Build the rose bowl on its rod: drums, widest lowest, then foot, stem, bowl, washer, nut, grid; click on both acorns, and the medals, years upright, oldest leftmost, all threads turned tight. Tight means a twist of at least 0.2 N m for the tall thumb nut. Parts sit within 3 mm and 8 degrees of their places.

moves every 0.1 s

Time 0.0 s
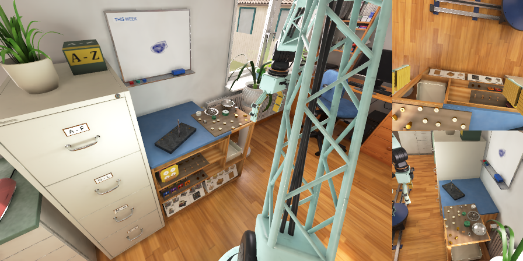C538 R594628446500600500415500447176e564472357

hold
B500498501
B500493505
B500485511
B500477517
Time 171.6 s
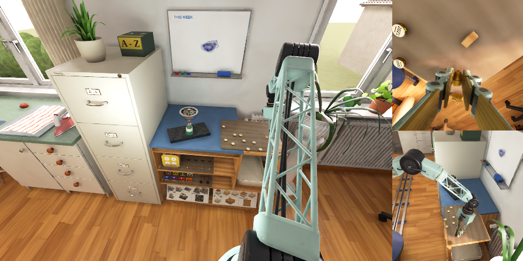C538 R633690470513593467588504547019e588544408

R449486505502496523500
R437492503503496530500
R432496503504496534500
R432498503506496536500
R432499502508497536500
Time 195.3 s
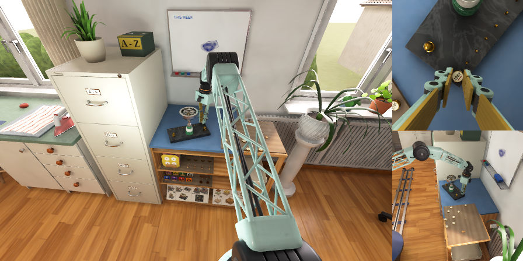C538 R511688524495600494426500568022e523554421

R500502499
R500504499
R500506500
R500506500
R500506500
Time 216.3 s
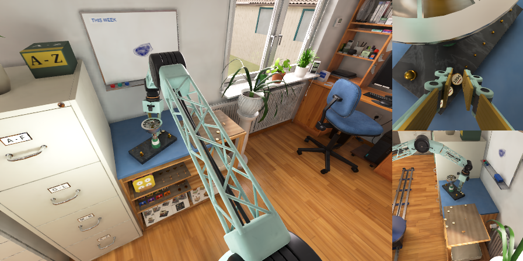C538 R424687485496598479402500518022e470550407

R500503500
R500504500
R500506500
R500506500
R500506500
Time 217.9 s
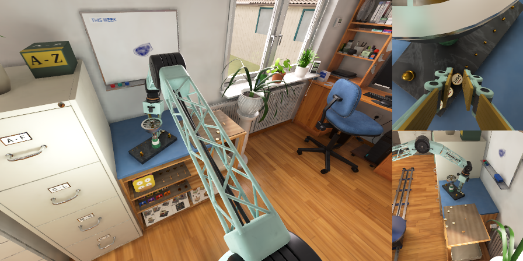C538 R424689485496598479402500518022e470552408

hold
hold
R500500500500500500510
R500500500500500500507
hold
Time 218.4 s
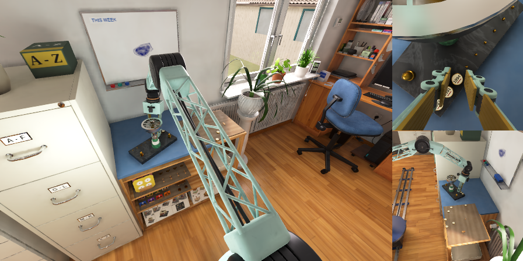C538 R424690485496598479402500518031e470552408

hold
hold
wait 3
R500495500
R501489500
R506482501500501500500
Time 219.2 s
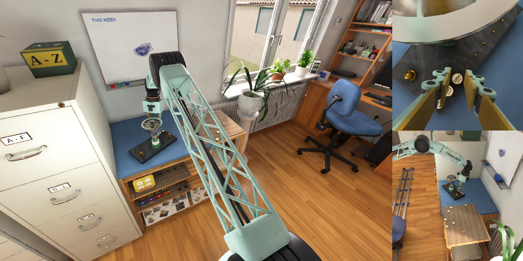C538 R425686485496598479402500519029e470550407

R515480502499502500508
R533482501498506501500
R551486499497509502500
R563490497496511502500
R565494496496512502500
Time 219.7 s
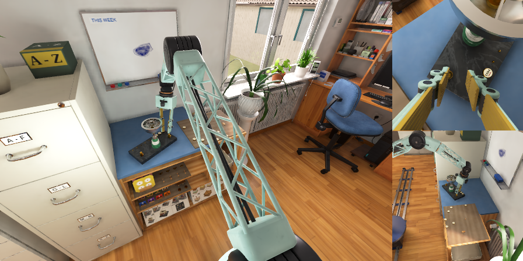C538 R448679485490597477405498532037e484538408

R566497495496512501500
R566498495495512501500
R566501495495512501500
R565506495495511501500
R559514495495510500500
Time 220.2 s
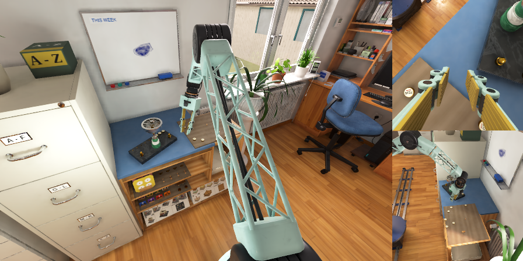C538 R482680482481595473415498553037e509530410

R551522496496509500500
R533527497497505499500
R516523498498502499500
R503514500
hold
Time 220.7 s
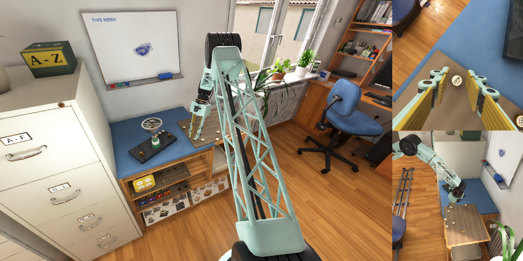C538 R494691480478593471419500559037e520536414

hold
R500500500
R500502500
R500507500
R500512500501501500500
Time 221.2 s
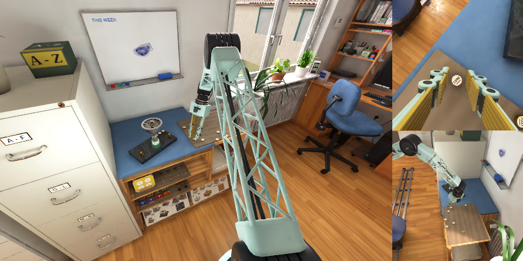C538 R494692480479594471419500559037e520537415

R500511500
R500505500
hold
hold
R500500500500500500474
hold
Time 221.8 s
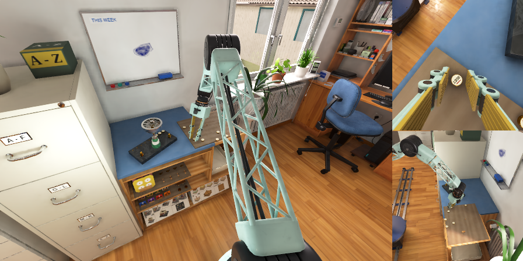C538 R494694481479594472419500559037e520538415

hold
hold
hold
hold
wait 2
R497490500
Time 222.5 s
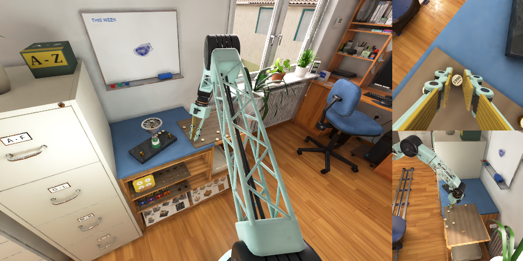C538 R494694481479594472419500559022e520538415

R492480500500498500500
R476472500500495499500
R459472501500491499500
R446476503500488498500
R441482503500487499500
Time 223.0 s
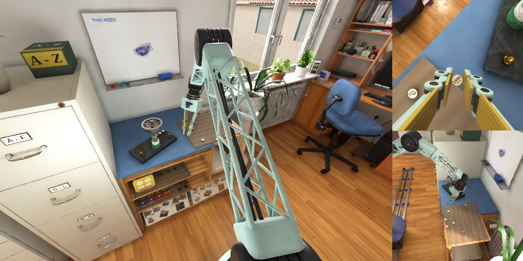C538 R479682481483594471413500550022e509533412

R437489503500487500500
R436492503500487501500
R436492503500487501500
R437494502500487501500
R436498501499487501500
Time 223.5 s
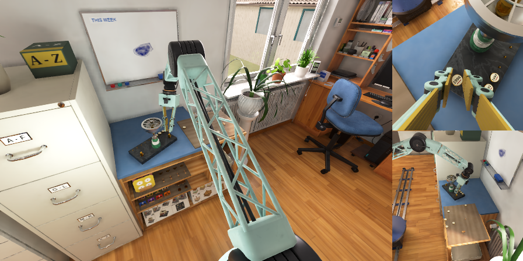C538 R446676483492594467404501527022e485543410

R437504499499487502500
R444516495499489502500
R455524491500491502500
R472528491500495502500
R488523492500498502500
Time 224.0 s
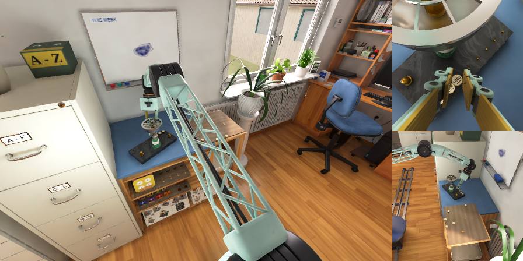C538 R420684480499594465400502508022e467562410

R497513495500500502500
R500504499
hold
hold
R500503500
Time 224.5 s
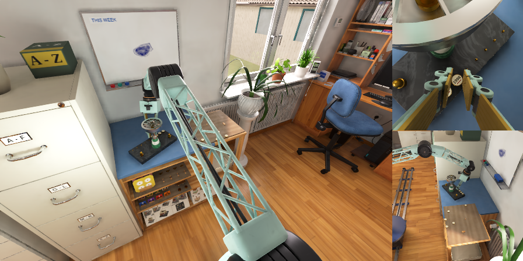C538 R419687479497594465400500508022e467562410

R500504501
R500506501
R501506501
R500506500
R500504500
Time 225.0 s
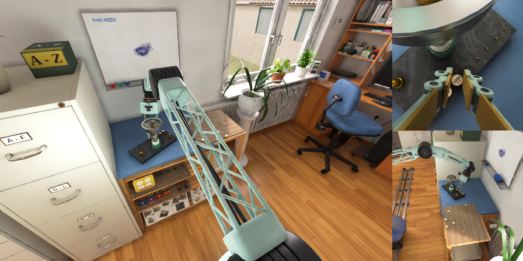C538 R419689480497593465400500508022e467565411

R500505499
R500506499
R500507499
R500508499
hold
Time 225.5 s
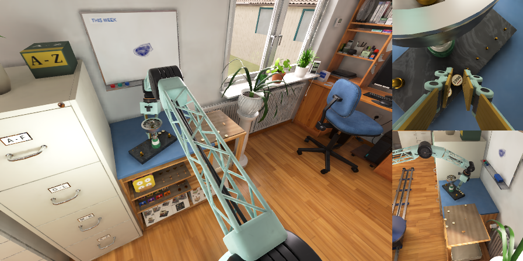C538 R419689480497594465400500508022e467564411

R500507499
R500503500
R500499501
hold
R500500501
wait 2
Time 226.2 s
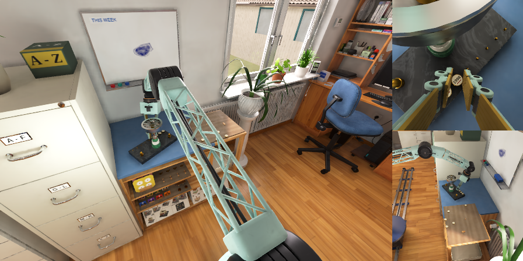C538 R419689479497594465400500508022e467565410

R500500500500500500510
R500500500500500500507
hold
hold
hold
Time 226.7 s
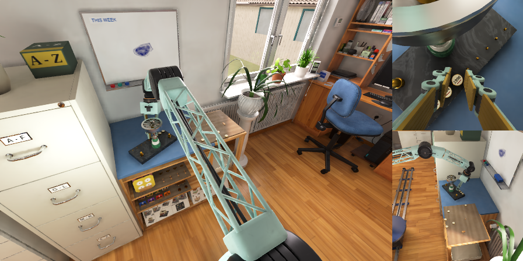C538 R419689479497593465400500508029e467565410

hold
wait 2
R500495501
R501489501
R504482504501501500500
R510478507501503500508
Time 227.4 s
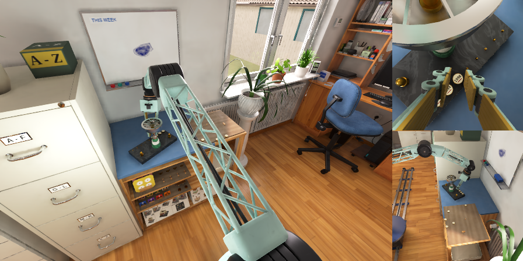C538 R420684481497594466400500509029e468562410

R527478509501507500500
R545483510501512500500
R558489509502516500500
R562496507502517500500
R563500504501517500500
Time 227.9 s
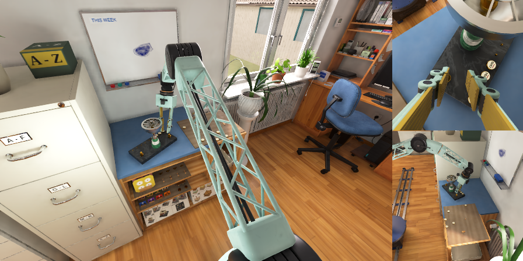C538 R446678485489595470406499533037e485544411

R563502504501517500500
R563503503501517500500
R563503503501517500500
R563504503500517501500
R564504504500517501500
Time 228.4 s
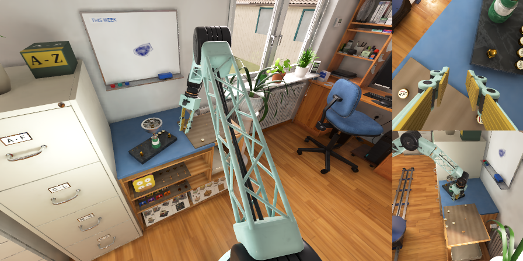C538 R480680486477595477422496562037e510531411

R563504504499517501500
R563503503499517501500
R563504503498517501500
R563504503498517501500
R563505504498517502500
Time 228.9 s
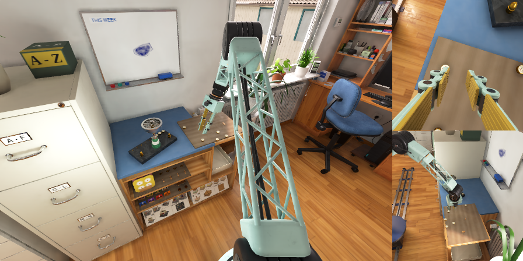C538 R514682487467593483446496584037e536528411

R563504503498517502500
R564505503497517502500
R562506503497517503500
R559509503497516503500
R554511503497514502500
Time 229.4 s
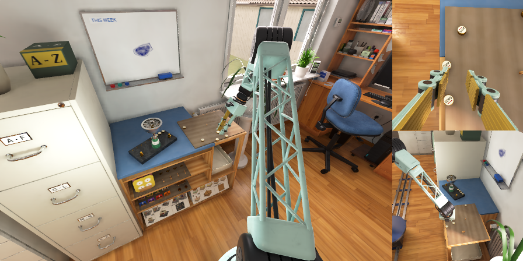C538 R546686489457590490474498597037e561532410

R538513503498510501500
R522514501499505501500
R508509500500502500500
R503503500500501499500
hold
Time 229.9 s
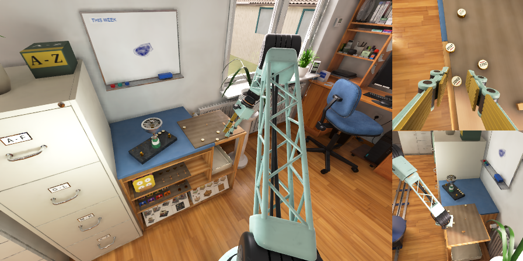C538 R555690489455589492482500598037e571537411

hold
R499507500
R499512500500499500500
R500512500
R500505500
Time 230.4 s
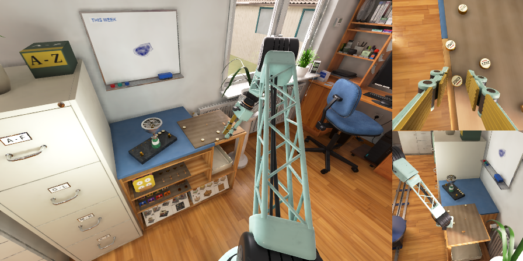C538 R555694489455589491481500598037e570540412

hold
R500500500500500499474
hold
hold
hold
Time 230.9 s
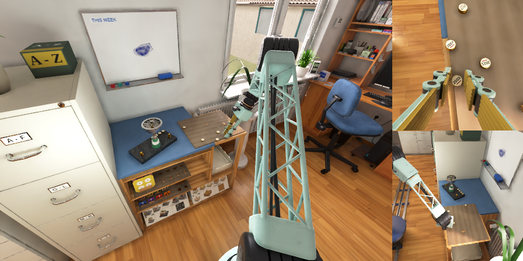C538 R555694489456589491481500598023e570539412

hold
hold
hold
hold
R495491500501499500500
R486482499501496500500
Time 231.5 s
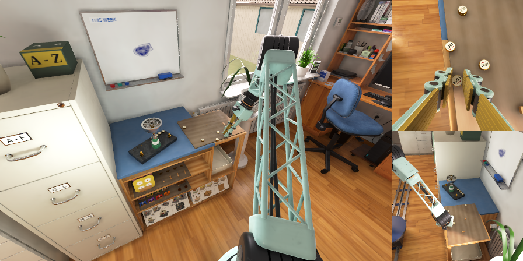C538 R553692489456589491480499598022e570538411

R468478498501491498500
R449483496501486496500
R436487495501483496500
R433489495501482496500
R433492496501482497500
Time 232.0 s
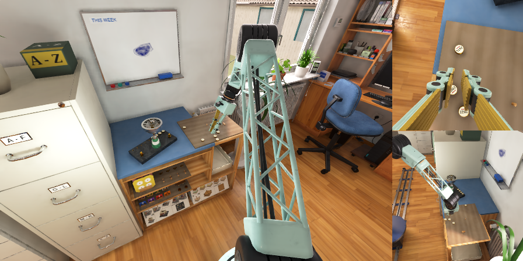C538 R525684487465592483454499589012e549530411

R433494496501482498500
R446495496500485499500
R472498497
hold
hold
